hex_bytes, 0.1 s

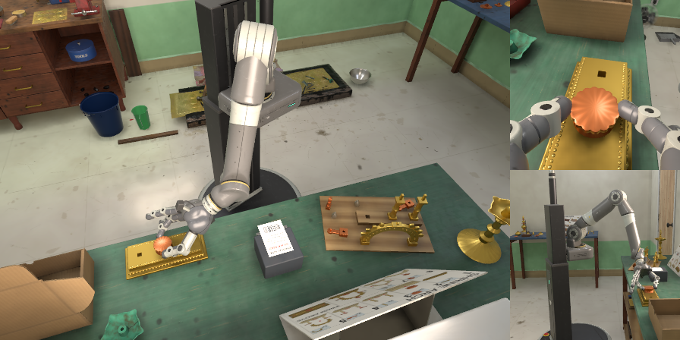R -283 895 551, -78 51 -36, -41 1 91, 49, tips 0 -38 175, 30 98 176, 0 35 178, -30 98 176. Base. Camera 960, -1 72 69, 100 1 0

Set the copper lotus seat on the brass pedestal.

7F6801808800800800C62800800800800800800800800800800800800800800800
